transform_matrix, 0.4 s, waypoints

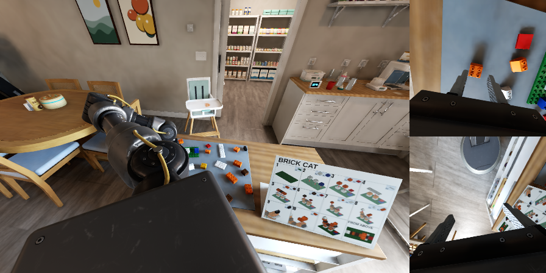R 364 -130 370, 0 0 -100, 0 100 0, 110. L 117 550 61, 0 0 -100, 53 85 0, 44. Base. Head 67 39. Camera 83 79 690, 30 72 -63, 92 -39 0
right matrix: -1.000 0.000 0.000 0.364 0.000 1.000 0.000 -0.130 0.000 0.000 -1.000 0.370; gripper: 0.110
left matrix: -0.848 0.531 -0.001 0.117 0.531 0.848 0.003 0.550 0.002 0.001 -1.000 0.061; gripper: 0.044
base: 0.000 0.000 0.000
head: 1.171 0.679

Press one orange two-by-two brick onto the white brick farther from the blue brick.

right matrix: -1.000 0.000 0.000 0.364 0.000 1.000 0.000 -0.130 0.000 0.000 -1.000 0.369
left matrix: -0.848 0.530 -0.002 0.114 0.530 0.848 -0.002 0.545 0.001 -0.003 -1.000 0.055
